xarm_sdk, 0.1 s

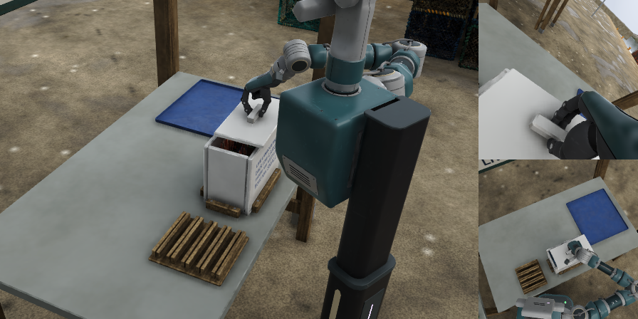R 460 -133 275, -1 1 -100, 88 48 -1, 17, tips 15 32 124, 23 63 125, 6 64 125, -10 43 56, -22 42 51. Base. Camera -558 764 1063, 63 -52 -58, -61 -79 4
arm.set_servo_cartesian([459.8, -132.9, 275.1, -179.5, -0.8, 118.4])
arm.set_gripper_position(150)
arm.move_thumb(15.1, 31.8, 124.0)
arm.move_index(23.2, 63.4, 125.3)
arm.move_middle(6.1, 64.0, 124.7)
arm.move_ring(-10.0, 43.0, 55.7)
arm.move_little(-21.8, 41.6, 51.1)
base.move(0.0, 0.0, 0.0)

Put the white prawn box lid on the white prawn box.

arm.set_servo_cartesian([467.0, -104.6, 264.1, -179.6, -1.3, 118.0])
arm.set_gripper_position(19)
arm.move_thumb(17.3, 49.7, 117.7)
arm.move_index(21.8, 52.9, 122.1)
arm.move_middle(5.4, 55.4, 120.9)
arm.move_ring(-10.1, 43.2, 55.3)
arm.move_little(-21.1, 40.7, 51.9)
